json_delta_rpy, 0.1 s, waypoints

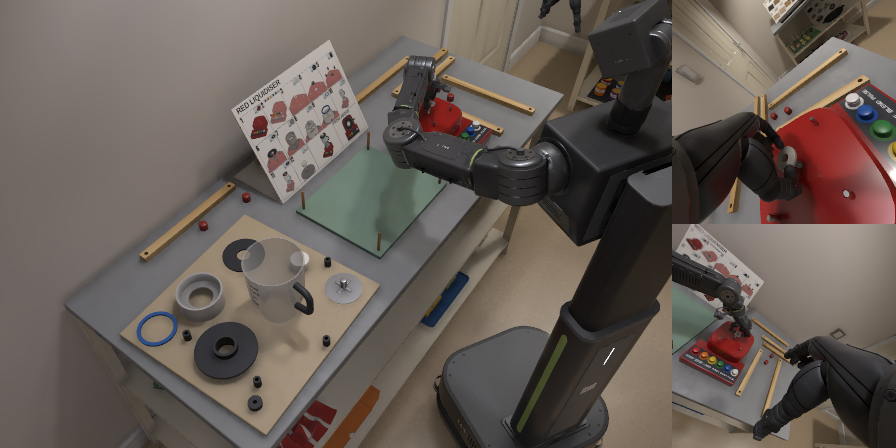R 449 -155 1286, 0 0 -100, 94 35 0, 81, tips 13 -10 103, 18 89 104, 3 90 105, -11 90 102, -24 88 86. L 644 65 972, 0 0 -100, -67 74 0, 15, tips 14 -20 91, 14 -57 92, 5 -37 55, -8 -35 49, -18 -35 44. Base. Camera -583 884 2051, 62 -26 -74, -40 -92 -1

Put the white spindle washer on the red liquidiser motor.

{"right": {"position": {"x": 0.1, "y": -0.2, "z": -0.1}, "rotation": {"roll": 0.3, "pitch": 0.1, "yaw": -0.1}, "thumb": {"thumb_x": 0.0, "thumb_y": 0.1, "thumb_z": 0.0}, "index": {"index_x": 0.0, "index_y": -0.1, "index_z": 0.0}, "ring": {"ring_x": 0.0, "ring_y": -0.1, "ring_z": 0.0}}, "left": {"position": {"x": -0.2, "y": 0.2, "z": -12.4}, "rotation": {"roll": -0.2, "pitch": 0.4, "yaw": -0.3}, "grip": 0.00, "thumb": {"thumb_x": -0.3, "thumb_y": -2.6, "thumb_z": -1.9}, "index": {"index_x": 0.4, "index_y": 5.3, "index_z": -2.0}, "middle": {"middle_x": 0.0, "middle_y": 0.0, "middle_z": 0.4}, "ring": {"ring_x": -0.4, "ring_y": -0.4, "ring_z": 0.6}, "little": {"little_x": 0.3, "little_y": -0.1, "little_z": -0.1}}, "base": {"forward": 0.3, "left": -0.2, "turn_left": 0.0}}
